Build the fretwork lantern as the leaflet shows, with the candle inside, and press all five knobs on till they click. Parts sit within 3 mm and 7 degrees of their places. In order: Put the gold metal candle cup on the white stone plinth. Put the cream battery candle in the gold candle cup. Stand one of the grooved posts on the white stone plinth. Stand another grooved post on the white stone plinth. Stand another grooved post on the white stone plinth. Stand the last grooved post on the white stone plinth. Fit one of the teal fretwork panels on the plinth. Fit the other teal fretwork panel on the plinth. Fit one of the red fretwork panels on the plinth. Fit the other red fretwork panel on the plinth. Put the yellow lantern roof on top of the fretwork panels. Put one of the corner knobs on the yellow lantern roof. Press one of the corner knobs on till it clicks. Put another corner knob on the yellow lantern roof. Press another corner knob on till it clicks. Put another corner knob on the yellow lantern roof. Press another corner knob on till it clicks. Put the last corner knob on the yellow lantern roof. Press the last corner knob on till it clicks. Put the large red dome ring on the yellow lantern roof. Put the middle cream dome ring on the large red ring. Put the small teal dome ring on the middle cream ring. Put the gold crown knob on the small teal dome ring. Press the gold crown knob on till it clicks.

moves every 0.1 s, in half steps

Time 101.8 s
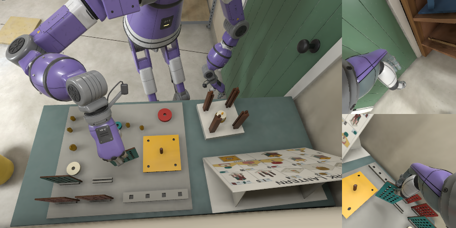C562 R468643292501600496538496408000t515539624i524552626m508553626r490542556e397615355 L579776431492600502403492524040t515481624i521426625m504426625r488425622e580658453

R595462551500462498500
R593462551502462498500
R595460551502462500500
R597460550502462500500
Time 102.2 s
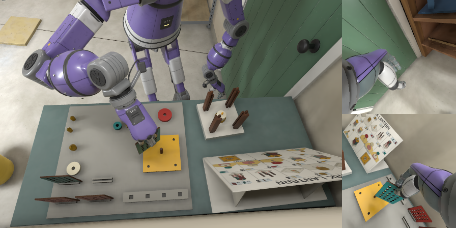C562 R488635302503600496562495421000t515539624i524552626m508553626r490542556e408621346 L579776431492600502403492524040t515481624i521426625m504426625r488425622e580658453

R597458550502462500500
R597458550502462500500
R595460549502462500500
R597460550502462498500
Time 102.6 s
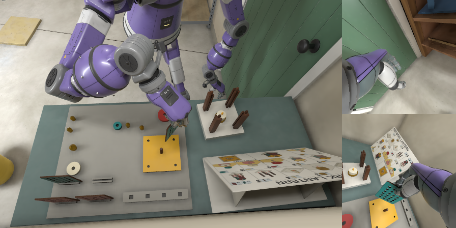C562 R508626313503600498581496441000t515539624i524552626m508553626r490542556e427622335 L579776431492600502403492524040t515481624i521426625m504426625r488425622e580658453

R598460552502462498500
R595462551502462500500
R595464551502462500500t504521492i497490496m498490495r500501500
R598464552502462498500
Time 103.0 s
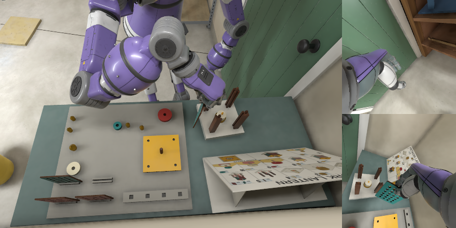C562 R529618323503600500594497465000t516539624i524552626m508553626r490543556e447619328 L579776431492600502403492524040t515481624i521426625m504426625r488425622e580658453

R600468552500462498500
R600472552500462498500
R602480552502462500500
R602490554502462500500
